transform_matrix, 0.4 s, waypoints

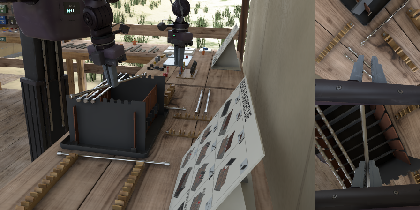R 363 -79 196, 0 23 -97, 100 0 0, 7. L 383 279 202, 0 0 -100, -90 43 0, 14. Base. Camera 1006 -745 457, -54 77 -34, 81 58 2
right matrix: 0.003 1.000 0.002 0.363 0.973 -0.004 0.229 -0.079 0.229 0.002 -0.973 0.196; gripper: 0.007
left matrix: -0.433 -0.901 0.001 0.383 -0.901 0.433 -0.002 0.279 0.001 -0.001 -1.000 0.202; gripper: 0.014
base: 0.000 0.000 0.000

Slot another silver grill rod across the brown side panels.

right matrix: -0.359 0.929 -0.091 0.321 0.903 0.370 0.217 -0.012 0.236 -0.005 -0.972 0.189; gripper: 0.000
left matrix: -0.433 -0.901 0.000 0.383 -0.901 0.433 -0.002 0.280 0.002 -0.001 -1.000 0.202
